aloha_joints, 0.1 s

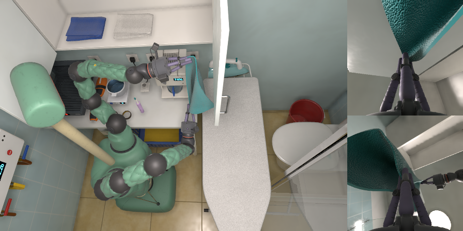R joints -26 48 19 98 123 97 11, 456 261 1137, 7 82 57, -100 9 0, 6. L joints -20 -41 30 99 -117 26 -34, 477 275 1516, 97 14 20, 8 61 -79, 6. Torso joints 171. Camera 543 -349 2297, -13 43 -89, 99 5 -12
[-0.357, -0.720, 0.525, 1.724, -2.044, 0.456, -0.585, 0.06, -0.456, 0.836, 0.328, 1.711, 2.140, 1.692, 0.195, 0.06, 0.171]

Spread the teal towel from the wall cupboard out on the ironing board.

[-0.356, -0.720, 0.525, 1.723, -2.044, 0.452, -0.585, 0.00, -0.456, 0.835, 0.328, 1.712, 2.140, 1.691, 0.195, 0.00, 0.171]
